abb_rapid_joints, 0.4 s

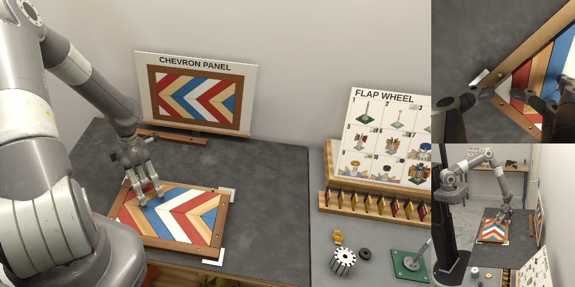R joints -49 63 -29 105 44 35 98, 506 193 889, -4 -6 -100, -53 -84 8, 26, tips 0 -28 158, 30 111 167, 0 22 160, -30 110 167. Torso joints 969. Base. Camera -117 -325 1794, 68 26 -69, 38 -92 3
MoveAbsJ [-49.0,63.2,-28.8,104.8,43.7,35.4,97.8], vmax, fine, tool0;
g_MoveTo 26.5;
Set_thumb [0.0,-27.8,157.8];
Set_index [30.3,110.7,167.3];
Set_middle [0.0,22.0,160.2];
Set_ring [-30.3,110.1,167.5];
Set_torso [969.1];
Set_base [0.0,0.0,0.0];

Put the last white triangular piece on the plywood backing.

MoveAbsJ [-48.8,63.6,-28.0,105.3,44.8,34.1,97.6], vmax, fine, tool0;
g_MoveTo 11.8;
Set_thumb [0.0,-25.7,157.0];
Set_index [30.3,110.8,167.3];
Set_middle [0.0,18.4,158.6];
Set_ring [-30.3,109.9,167.6];
Set_base [0.2,0.0,0.0];
